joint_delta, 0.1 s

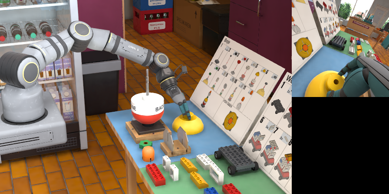R joints 144 -75 130 65 6 50 124, 630 -37 58, 40 -9 -91, -21 -98 0, 25, tips 13 11 105, 13 61 106, 6 37 62. Torso joints 517. Base. Camera -53 -1454 805, 32 86 -40, 94 -35 -1

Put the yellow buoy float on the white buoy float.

R500500500500500500500485t500507499i501493498m500500499 B500500500
